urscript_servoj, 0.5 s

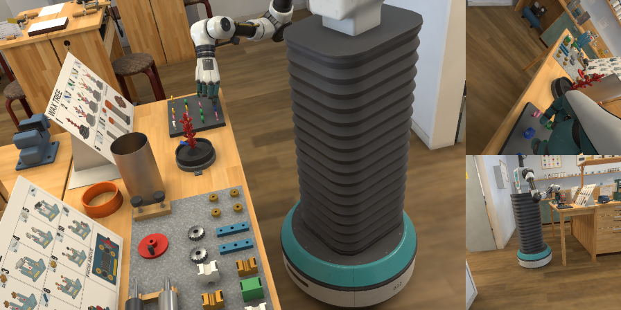R joints -6 28 126 52 -83 -48, 371 -232 921, 16 -7 -98, 40 92 0, 14, tips 15 26 124, 15 67 125, 6 44 74, -10 41 66, -22 39 59. Torso joints 430. Base. Camera 897 952 1657, -34 -72 -60, -83 53 -16
servoj([-0.1043, 0.4926, 2.2022, 0.9127, -1.4558, -0.8393])
rq_move(218)
set_thumb([0.015, 0.026, 0.124])
set_index([0.015, 0.067, 0.125])
set_middle([0.006, 0.044, 0.074])
set_ring([-0.010, 0.041, 0.066])
set_little([-0.022, 0.039, 0.059])
set_torso([0.430])
set_base([0.000, 0.000, 0.0000])

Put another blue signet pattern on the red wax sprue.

servoj([-0.1150, 0.4723, 2.1690, 0.8977, -1.4358, -0.8785])
set_thumb([0.015, 0.027, 0.124])
set_middle([0.006, 0.044, 0.075])
set_little([-0.021, 0.040, 0.059])
set_base([0.000, 0.000, 0.0001])
